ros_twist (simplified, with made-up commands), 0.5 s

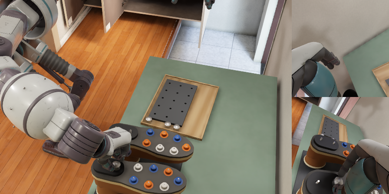R 675 -757 203, 1 0 -100, 41 91 0, 8, tips 23 39 152, 23 80 154, 9 56 78. L 759 -24 347, 0 0 -100, -100 0 0, 119, tips 22 14 152, 30 -130 154, 6 -130 154. Base. Camera 922 -1331 1052, -19 70 -69, 97 26 0

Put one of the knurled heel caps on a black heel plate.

right_twist: {linear: {x: -0.002, y: 0.003, z: -0.006}, angular: {x: -0.01, y: -0.01, z: 0.93}}
right_gripper: {position: 0.012}
right_thumb: {thumb_x: -0.003, thumb_y: -0.012, thumb_z: 0.003}
right_index: {index_x: 0.001, index_y: -0.007, index_z: 0.002}
right_middle: {middle_x: 0.000, middle_y: -0.004, middle_z: 0.030}
left_twist: {linear: {x: 0.000, y: 0.000, z: 0.000}, angular: {x: 0.00, y: 0.00, z: 0.00}}
left_gripper: {position: 0.119}
left_thumb: {thumb_x: 0.000, thumb_y: 0.000, thumb_z: 0.000}
left_index: {index_x: 0.000, index_y: 0.000, index_z: 0.000}
left_middle: {middle_x: 0.000, middle_y: 0.000, middle_z: 0.000}
cmd_vel: {linear: {x: 0.000, y: 0.000}, angular: {z: 0.000}}
